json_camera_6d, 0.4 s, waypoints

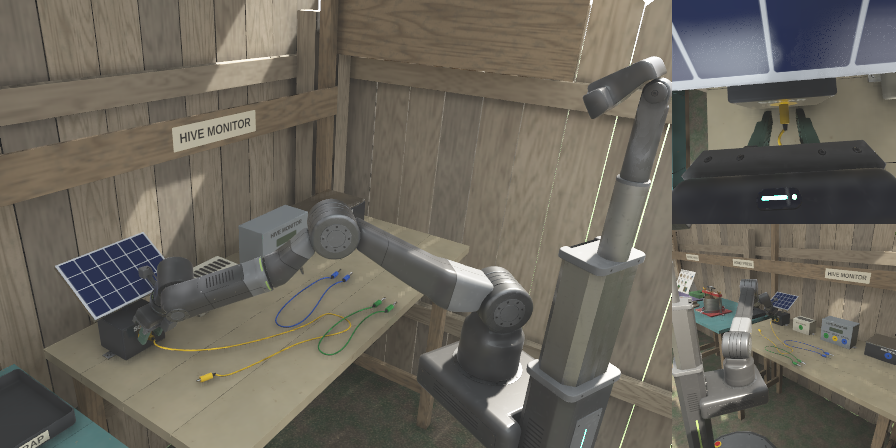R -450 268 1304, -45 67 59, 55 -31 77, 34. Base. Camera 841, 4 -92 -40
{"arm": {"position": [-0.450, 0.268, 1.304], "rotation": [-0.701, -0.674, 0.233, 0.554, -0.309, 0.773], "gripper": 0.034}, "base": [0.000, 0.000, 0.000]}

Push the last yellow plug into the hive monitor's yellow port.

{"arm": {"position": [-0.405, 0.229, 1.255], "rotation": [-0.824, -0.566, -0.026, 0.232, -0.378, 0.896], "gripper": 0.034}, "base": [0.000, 0.000, 0.000]}
